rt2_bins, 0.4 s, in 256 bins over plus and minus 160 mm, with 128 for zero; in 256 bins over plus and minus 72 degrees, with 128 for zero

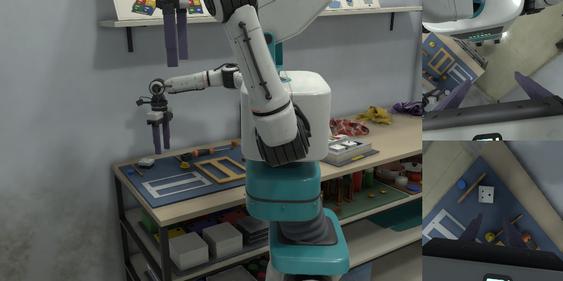R 505 -501 87, 0 0 -100, -29 -96 0, 59. L 302 38 518, 0 0 -100, 0 100 0, 128. Base. Camera 89 1062 634, 13 -94 -31, -99 -12 -4

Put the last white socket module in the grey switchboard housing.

0 128 127 128 128 128 128 138 128 128 128 128 128 128 0 128 128 136
